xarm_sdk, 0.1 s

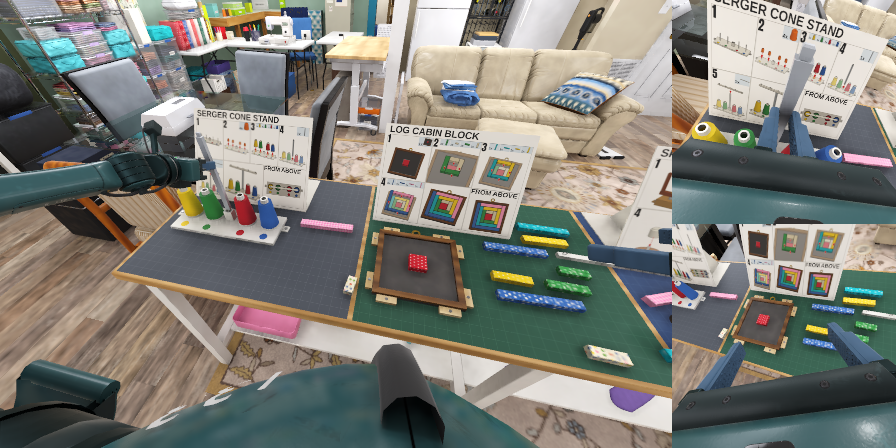R 396 -320 325, 69 32 -65, 43 -90 0, 110. L 611 476 219, 90 -1 -44, -1 -100 1, 15. Base. Head 12 44. Camera 110 17 566, 70 15 -70, 21 -98 0
right.set_servo_cartesian([396.3, -320.1, 325.1, 179.6, -49.6, 25.7])
right.set_gripper_position(850)
left.set_servo_cartesian([611.4, 475.6, 218.7, 179.2, -63.9, 0.3])
left.set_gripper_position(113)
base.move(0.0, 0.0, 0.0)
head.move(11.9, 44.0)

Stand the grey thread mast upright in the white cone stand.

right.set_servo_cartesian([396.4, -320.2, 325.0, 179.6, -49.6, 25.6])
left.set_servo_cartesian([611.4, 475.5, 212.5, 179.2, -63.9, -0.2])
left.set_gripper_position(2)
base.move(0.0, -0.3, 0.0)
